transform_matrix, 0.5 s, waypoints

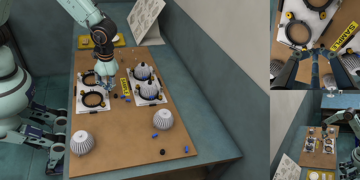R 415 -203 83, -1 0 -100, 100 -2 -1, 0, tips 0 -5 145, 6 4 146, -5 4 147. Base. Camera 377 -807 637, 19 70 -69, 98 -22 4
matrix: 0.025 1.000 -0.008 0.415 1.000 -0.025 -0.002 -0.203 -0.002 -0.008 -1.000 0.083; gripper: 0.000; thumb: 0.000 -0.005 0.145; index: 0.006 0.004 0.146; middle: -0.005 0.004 0.147
base: 0.000 0.000 0.000

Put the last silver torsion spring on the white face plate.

matrix: 0.024 1.000 -0.007 0.454 1.000 -0.024 -0.002 -0.115 -0.002 -0.007 -1.000 0.100; gripper: 0.035; thumb: 0.000 -0.025 0.147; index: 0.021 0.013 0.147; middle: -0.021 0.013 0.147
